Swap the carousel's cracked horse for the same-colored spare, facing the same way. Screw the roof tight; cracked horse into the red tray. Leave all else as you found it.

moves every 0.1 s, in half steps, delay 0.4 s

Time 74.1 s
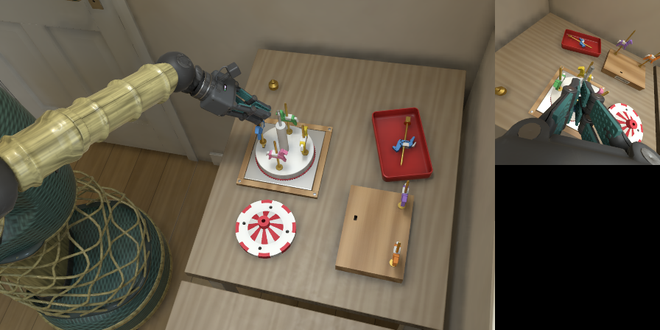C559 R471747426571570496494499400005e375653336

hold
R499500503
R500502504
R500504504
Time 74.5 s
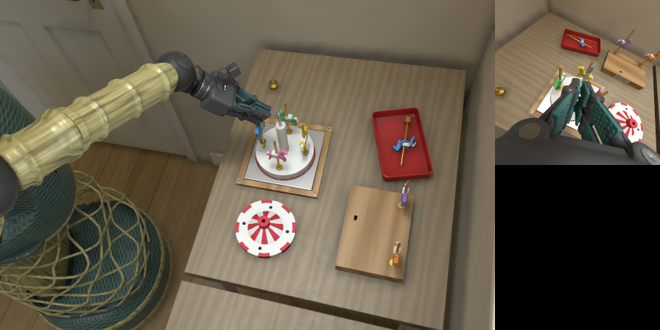C559 R471747426571570495494499400005e375653336

R498504505
R497506503
R498508501
R500510500
R500510500
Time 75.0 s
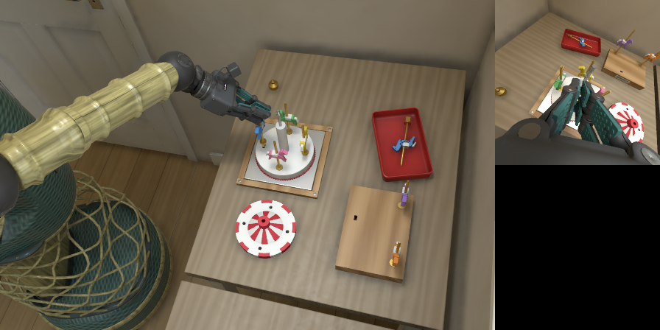C559 R471748427571570495494499400005e375653337

R500510500
R500510500
R500510500
R501510502
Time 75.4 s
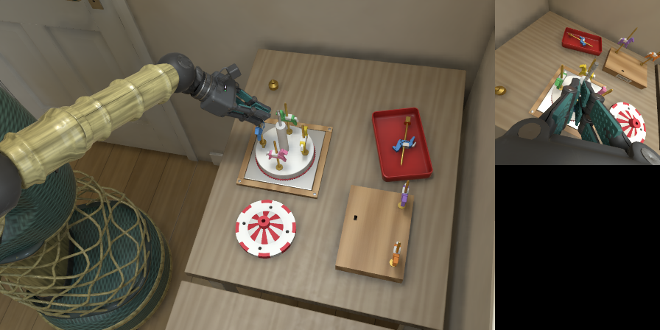C559 R470749427571570495494499400005e376654337

R499510503
R498510501
R500508500
R500500500
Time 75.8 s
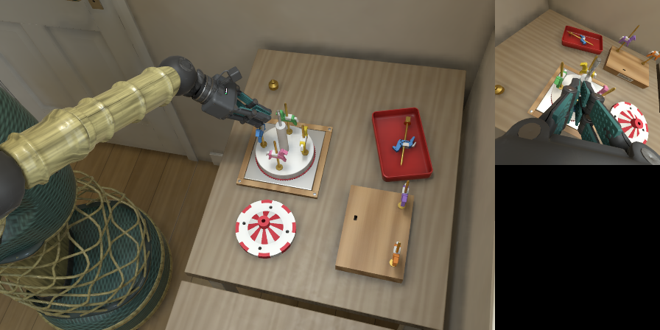C559 R470751427571570495494499400005e377654338

hold
hold
hold
hold
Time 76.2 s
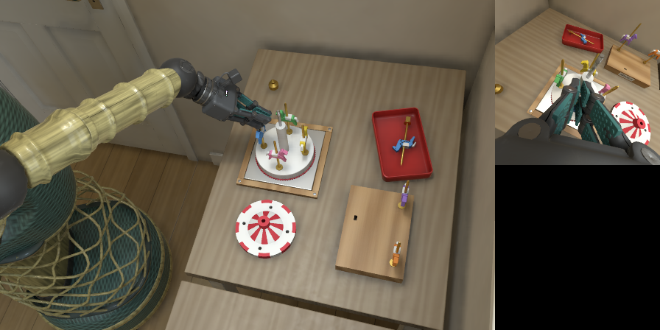C559 R470753427571570495494499400005e378655338

hold
R500500500500500500518
hold
hold
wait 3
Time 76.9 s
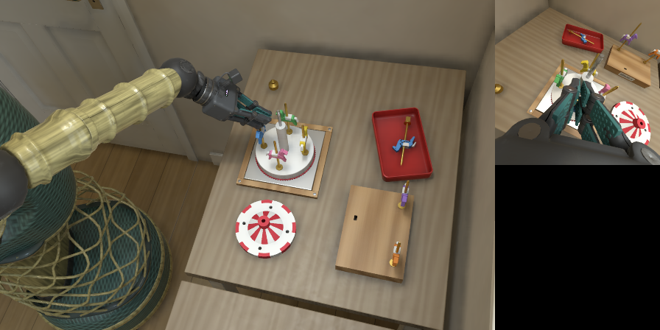C559 R470753427571570495494499400005e377655338

hold
R501494502
R501488502
R498478501
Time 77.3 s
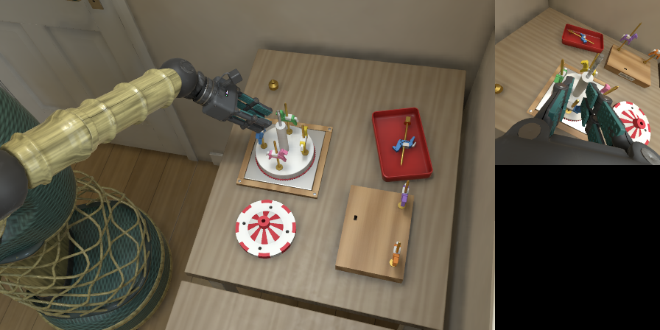C559 R470753427571570495494499400024e378655338

R497470499
R498462490500498500500
R498456481500496500538
R497458462500496500500
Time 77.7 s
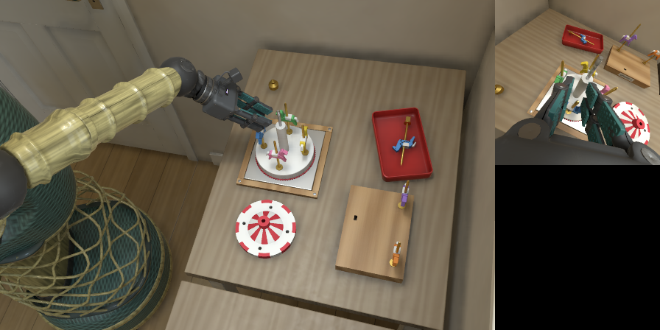C559 R471753427571570495494499400024e377655338

R495462443500494500500
R494470424500492500500
R492478410500490500500
R491486404501490502500
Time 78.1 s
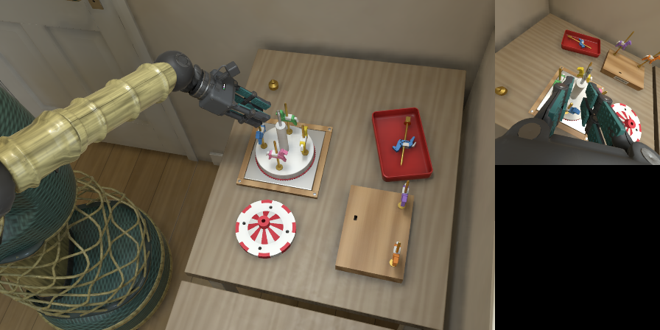C559 R470744425571570496495499400026e373653333

R491496404501490502500
R491512408500490500500
R492528416500488500500
R495548426500488500500
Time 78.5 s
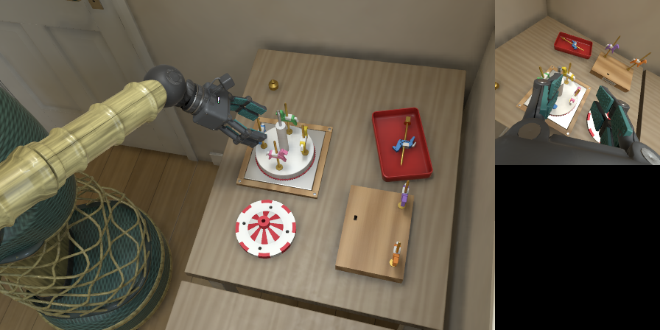C559 R469738409571570500501499400062e365655315

R496562434498490501500
R495574441499492503500
R496576450501492502500
R496570460500492500500
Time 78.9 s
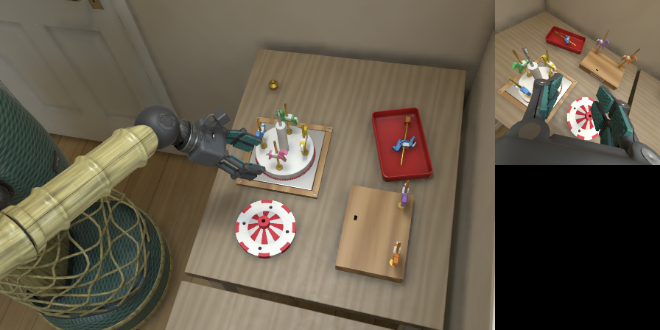C559 R467740389570571507510500400062e357664293

R496560471500494500500
R497548484
R499538494
R499526498
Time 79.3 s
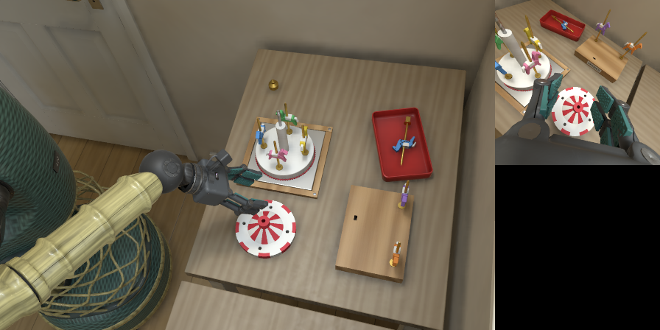C559 R466753377569572511516500401062e355676279

R500516500
R500508500
hold
hold
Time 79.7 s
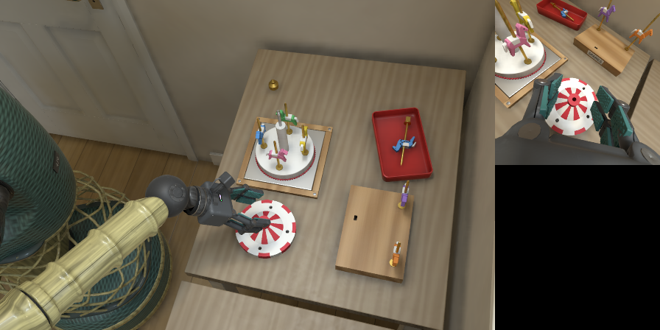C559 R465766372568572514520500402062e356683275

R498500501
hold
hold
hold
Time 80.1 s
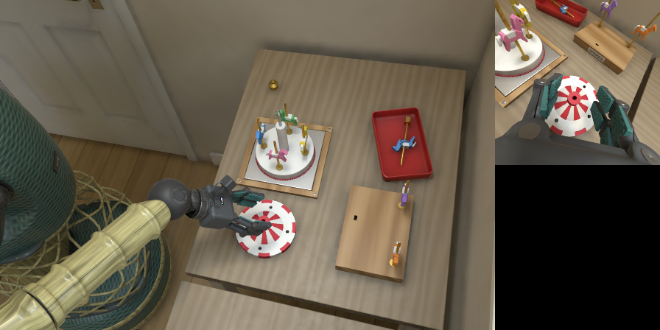C559 R465769371568572514520500402062e357684275

R503506501500498500484
R505512502
R510520502
R512526503
R511526504
R510520502
R507512501
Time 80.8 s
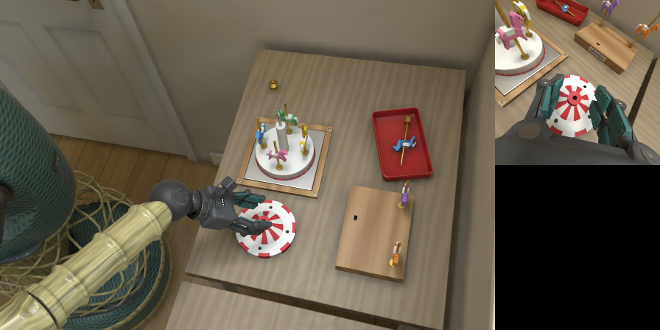C559 R466771371568572514521500402048e358685275

R503506501
R501502502
hold
R500500500500500500460
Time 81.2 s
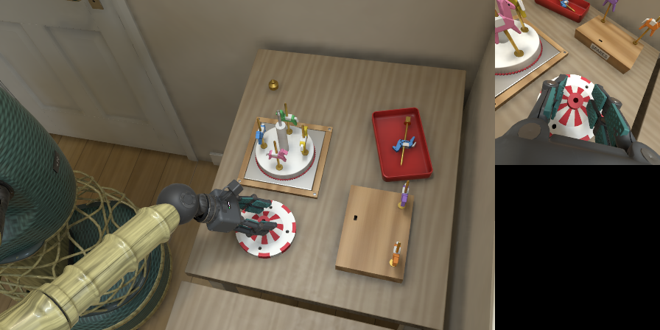C559 R468776372568572514521500402046e362686276

R500500500500500500460
R498498501500500500460
R498498501500500500472
hold
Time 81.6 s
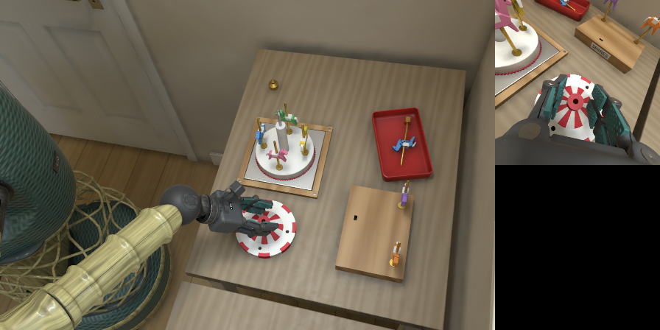C559 R469777372568572515521500402046e363687276

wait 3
R501494502
R501488502
R499476503
R498462505
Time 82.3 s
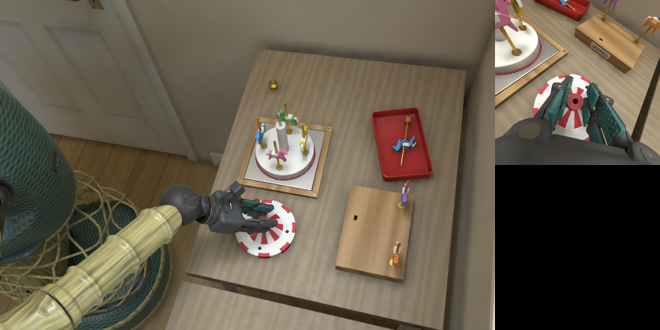C559 R469777372568572515521500402028e363687276

R499444509
R502428514
R504416520
R507406525
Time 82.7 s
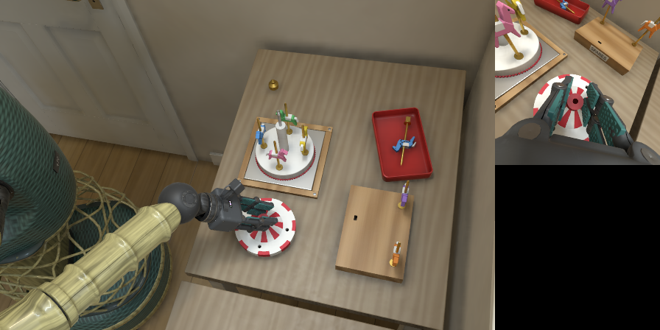C559 R469773372568572515521500402028e362686276

R506402528
R506398528
R507398527
R508400529
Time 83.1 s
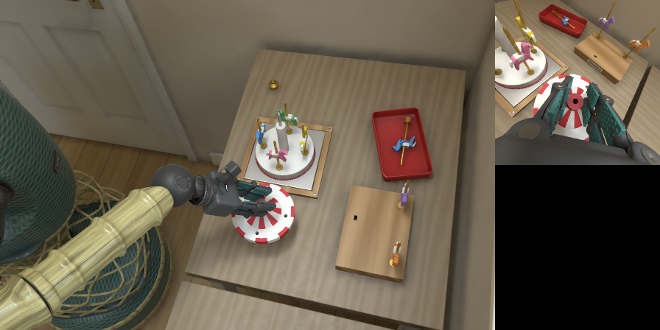C559 R469760374568572515520500402028e357679279

R509404531
R508408534
R511422545
R515440556
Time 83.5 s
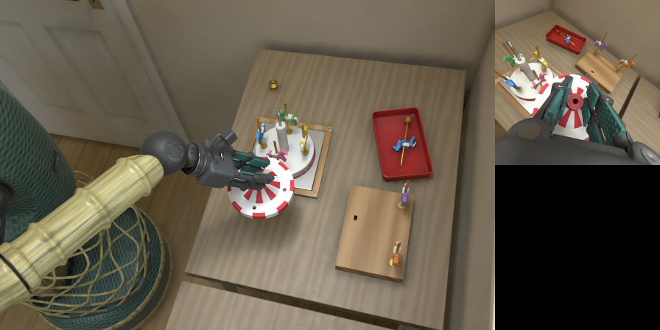C559 R471738380568572514520500402028e354670285

R521464574
R523484584
R524502592499500498500
R524512592
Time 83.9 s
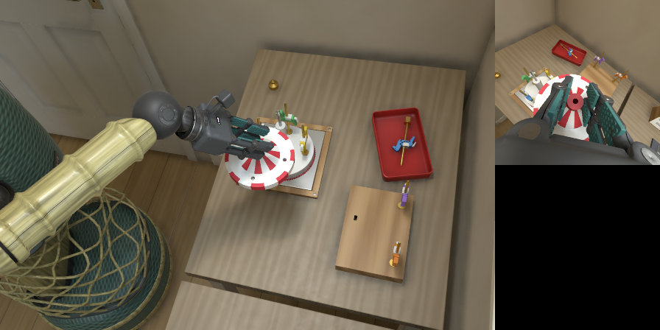C559 R474717389568572514520500402028e353663292

R524522586
R520526572
R513530551
R507528532
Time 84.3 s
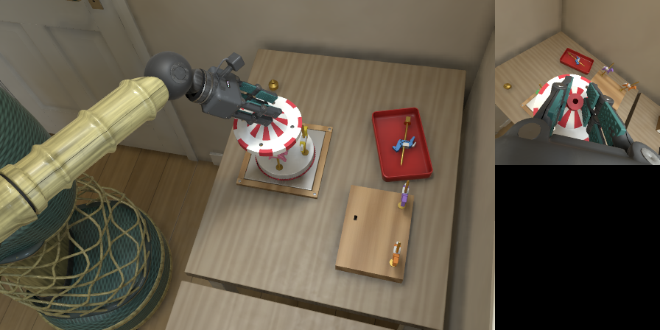C559 R479715408568572513520499402028e361657307

R504522514
R500518504
R500512500
R500506500
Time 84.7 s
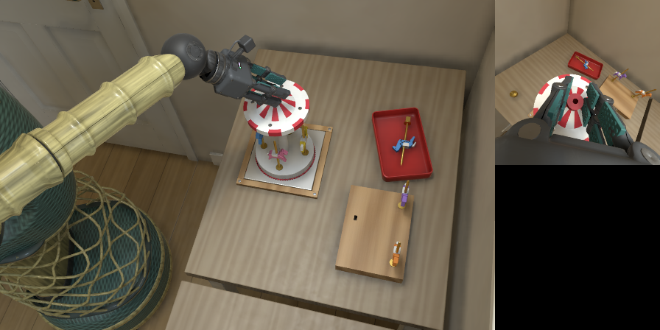C559 R483721422569571514520499402028e369654322

R498502501
R498500501
hold
hold
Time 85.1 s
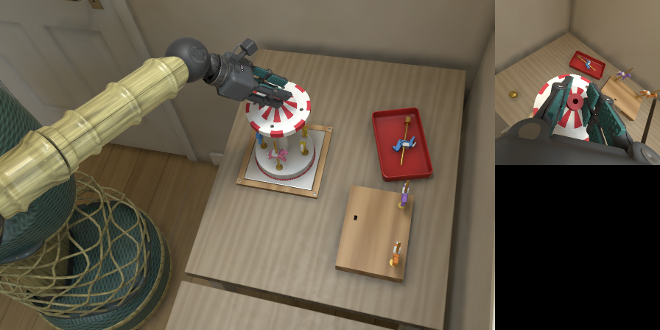C559 R483724423569571514520500402028e370655324

hold
R500500500
R500504500
R499506498501500502500
R499508498
R500508500
R499510503
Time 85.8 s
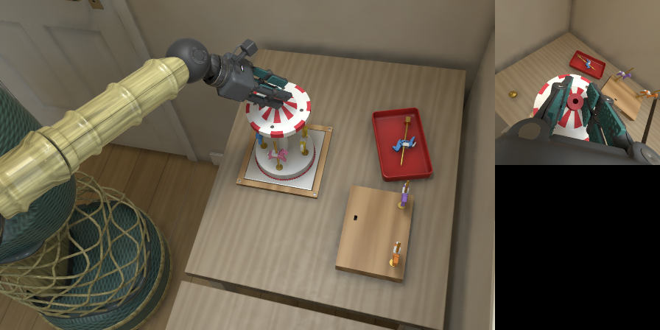C559 R483725423569571514520500402028e371655324

R499510503
R500510500
R499510498
R498510501
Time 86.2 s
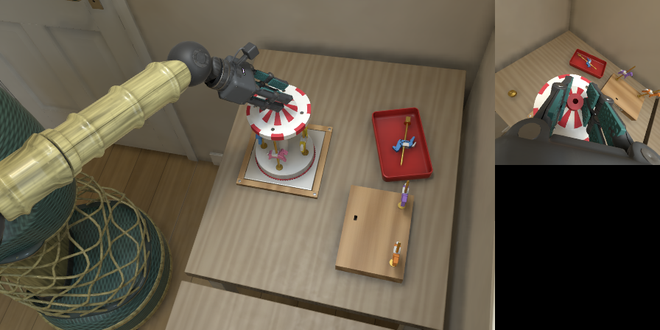C559 R483727423568572514520500402028e371655323

R500510500
R500510500
R500510500
R500510500
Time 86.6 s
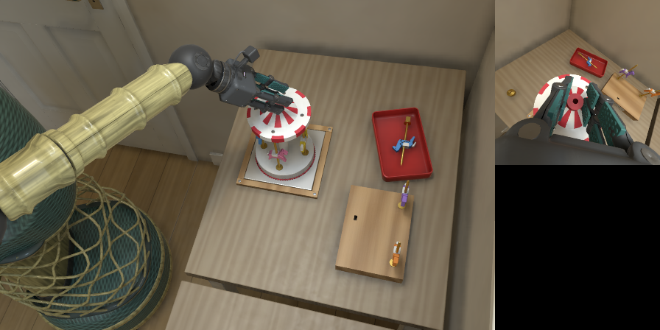C559 R483729423568572514520500402028e372656324

R500510500
R500510500
R500510500
R500510500
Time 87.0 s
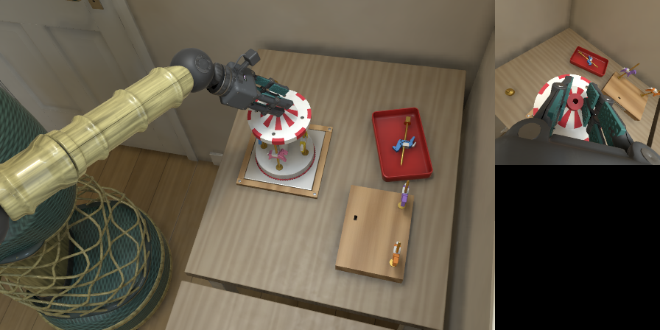C559 R483732423568572514520500402028e372656324

R500510500
R500510500
R500510500
R500512500
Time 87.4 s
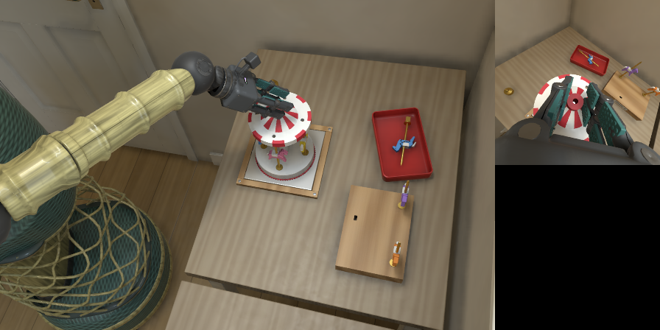C559 R483734423568572514520500402028e373656324

R500512500
R500510500
R501508502
R501510502
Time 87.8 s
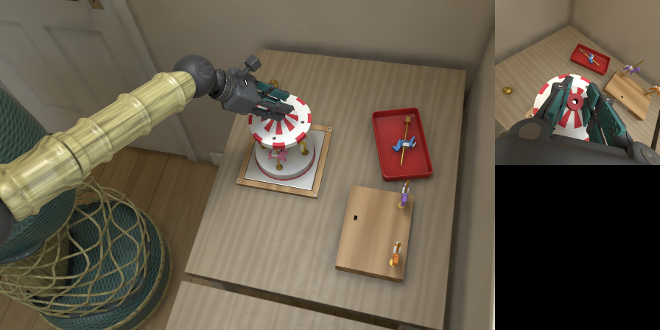C559 R483737423568572514520500402028e374657324

R500510500
R500510500
R500508500
R500508500
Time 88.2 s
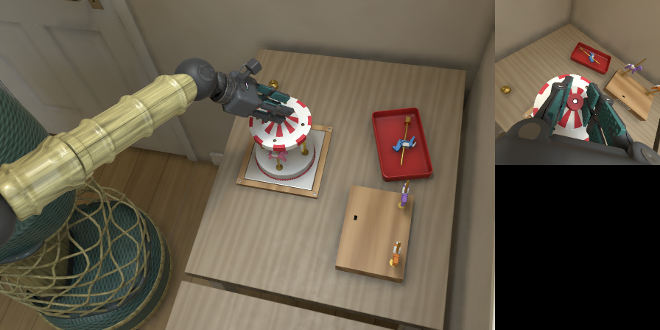C559 R483739423568572514520500402028e374657325

R500506500
R500500500
hold
hold
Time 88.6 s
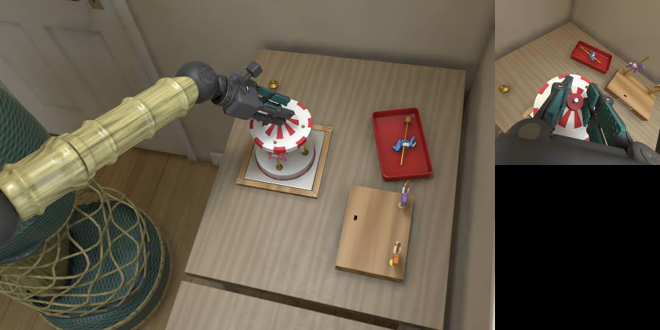C559 R483741423568572514520500402028e375658325

hold
hold
hold
R500500500500500500522
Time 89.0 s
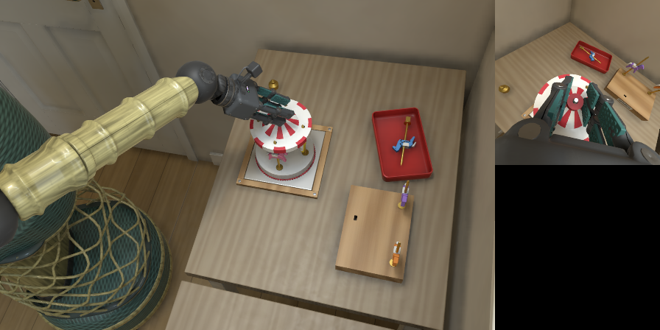C559 R483741423568572514520500402028e375658325

hold
hold
hold
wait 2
R498494501
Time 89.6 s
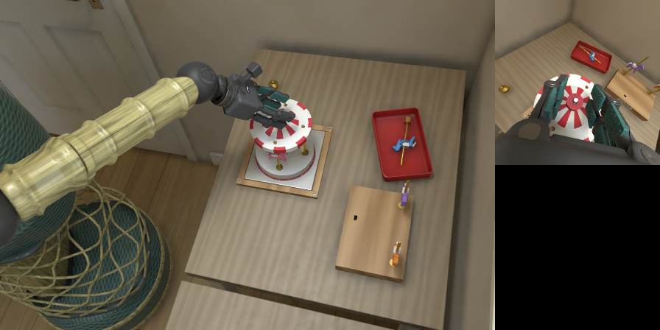C559 R483741423568572514520500402049e375658325

R498486501
R494476502499498498500
R492466506497496499500
R490458517493486503500
R491454534489474505500
R491462556483460507500
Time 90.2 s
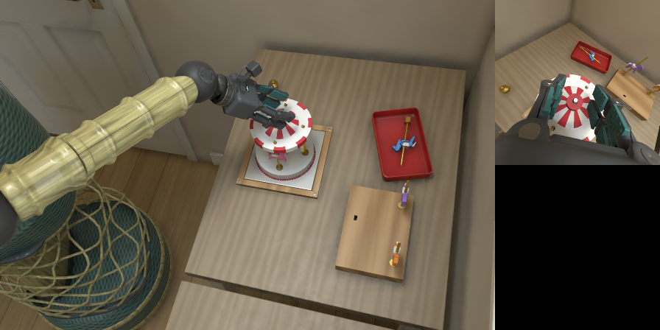C559 R483740423568572514520500402050e375657325

R491472576478450509500
R492484593476444510500
R492494599473440509500
R492502599473438509500
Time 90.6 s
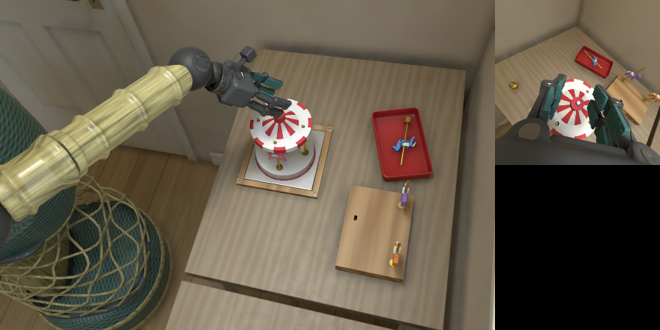C559 R481732425566573517528497404050e374657324

R492510597474438511500
R492524588474438511500
R494540577475438508500
R494562561475438508500
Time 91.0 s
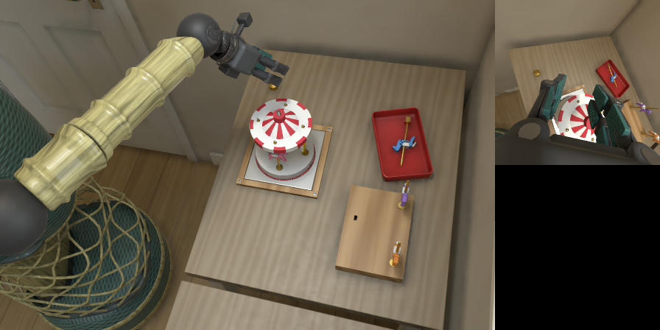C559 R480727443553581526562485423050e385664330

R495580550473438509500
R497590543473438509500
R495592539473438509500
R496594537474440511500
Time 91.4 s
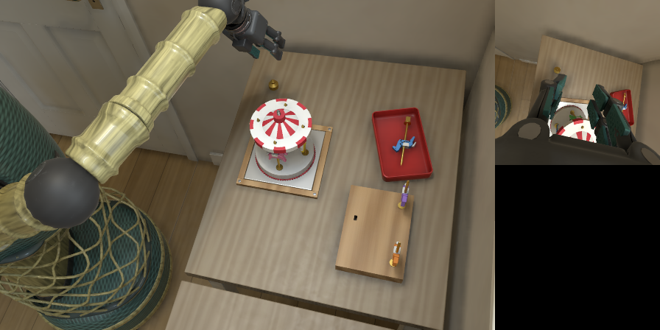C559 R478732464530591528592479468050e400675345

R496592537476442510500e531556578
R496586532479450507500
R495574524483460505500
R497560514488474503500
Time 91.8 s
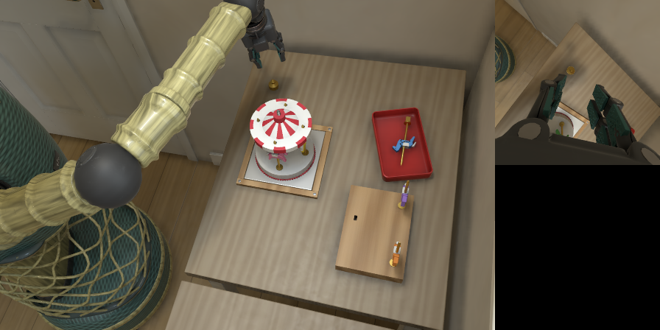C559 R477751474512598517597485518050e411689359

R499548509494486501500
R500532504498494501500
R500518500
R500510500
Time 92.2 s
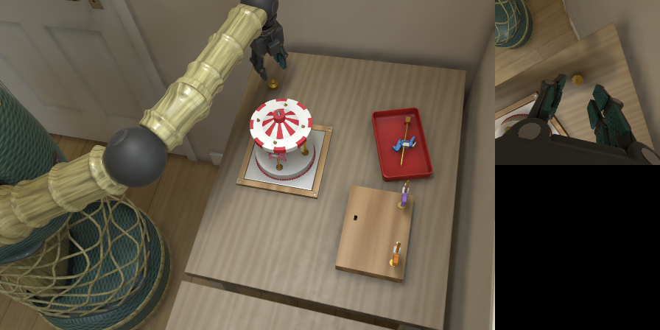C559 R476770481501600503584498554050e417701374

R500506500
hold
hold
hold
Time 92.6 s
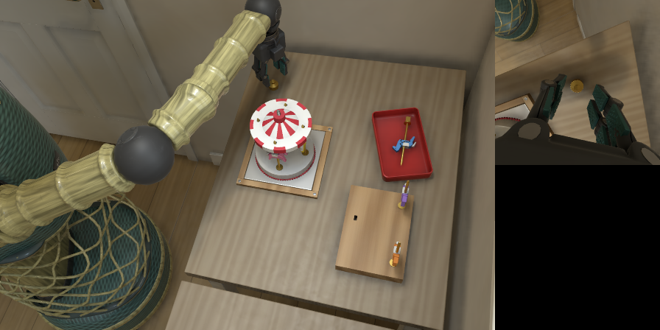C559 R476778482500600500580500560050e419705377

hold
R498506501498500501493
R500514500
R500528500
R502536499
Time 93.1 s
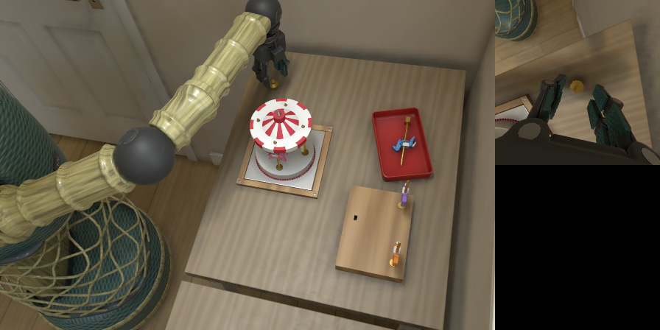C559 R476779482500600501580500560050e419705377

R500534500
R500528500
R498518501
R500510500
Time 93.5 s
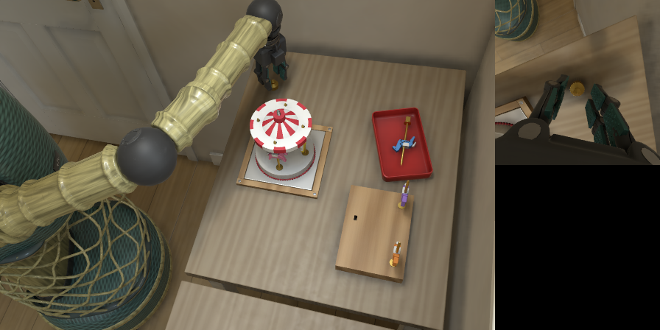C559 R476782482499600500580501560043e419707378

R500504500
hold
R498500501502500499460
R498500501502500499460
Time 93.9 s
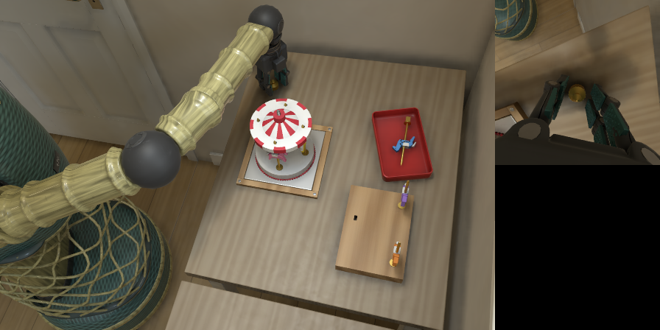C559 R476788482499600500580501560043e420710378

R500498500500500500460
R500498500500500500471
hold
hold
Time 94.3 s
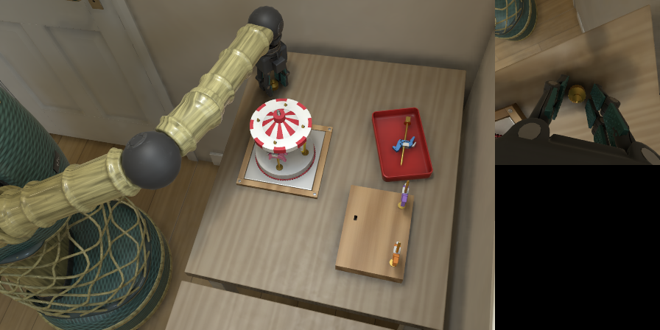C559 R476789482500600500580500560038e421710377

hold
hold
R500494500
R500488500
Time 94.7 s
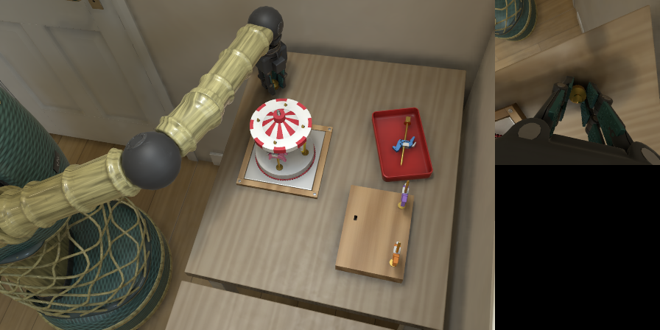C559 R476789482500600501580500560025e421710377

R499474498499496498500
R501462491499492498500
R502444480500484500500
R503430466501476502500
R504420455500464500500
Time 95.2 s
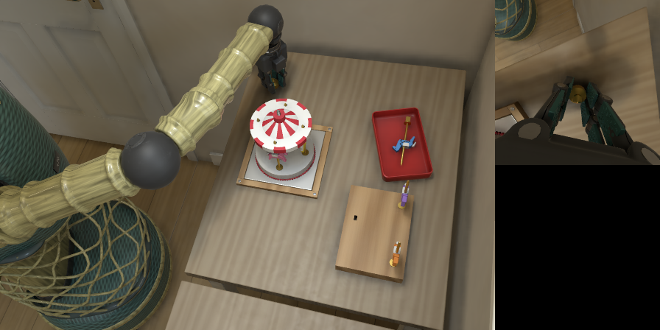C559 R476787482500600500580500560025e420709377

R505418446500456500500e487466454
R507418436500452500500e486468447
R509420429500450500500
R508426423500450500500
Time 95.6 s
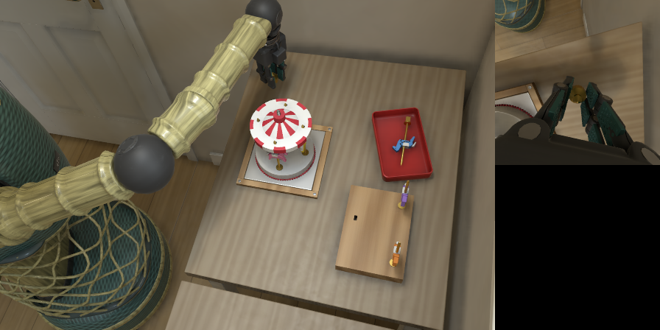C559 R477776478500600500572500569025e419705372

R508432418500450500500
R509438414500450500500
R511440408500450500500
R511442408500448500500
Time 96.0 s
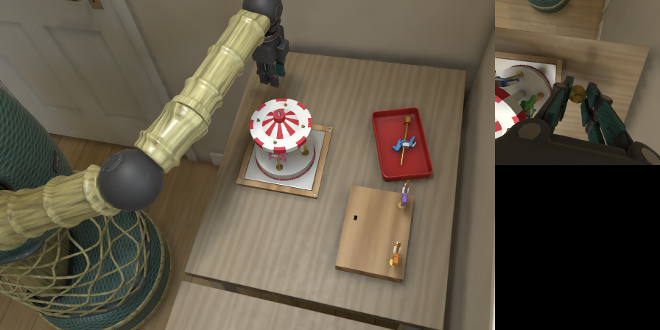C559 R478758464500600501544499590025e416699360

R510444411497450499500
R509450420497454499500
R507458430500460500500
R505474450500470500500
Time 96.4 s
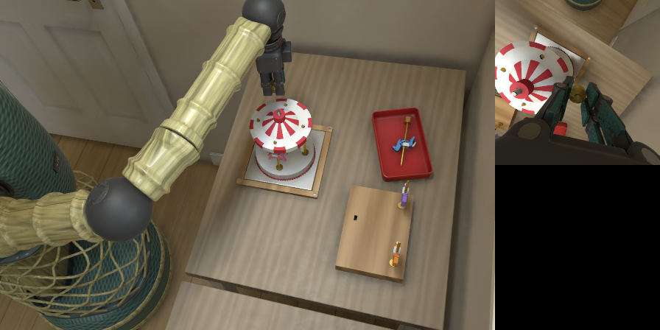C559 R480744445500600501507499600025e413697345

R504490468500480500500
R502506484498490501500
R500514496
R500514500
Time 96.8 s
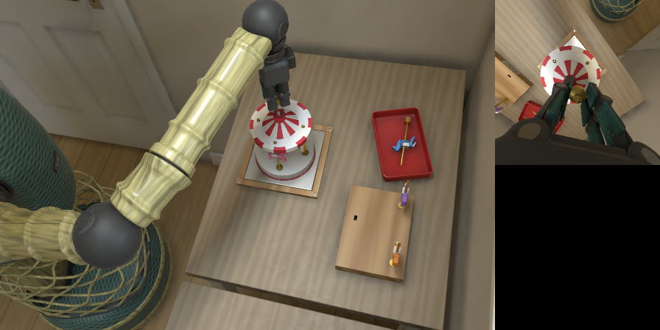C559 R482732426500600501470499595025e410696333

R501510502
R500506500
hold
R498500501
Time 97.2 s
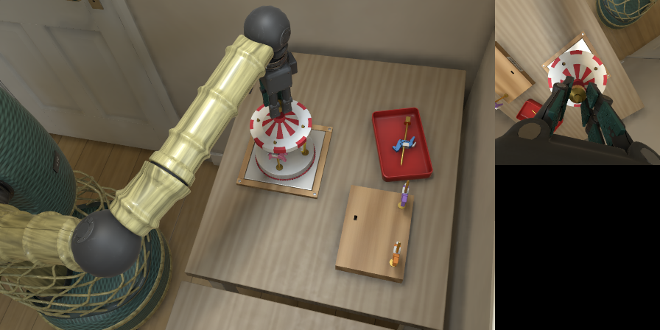C559 R483734423500600500463500593025e409697329

hold
hold
hold
hold
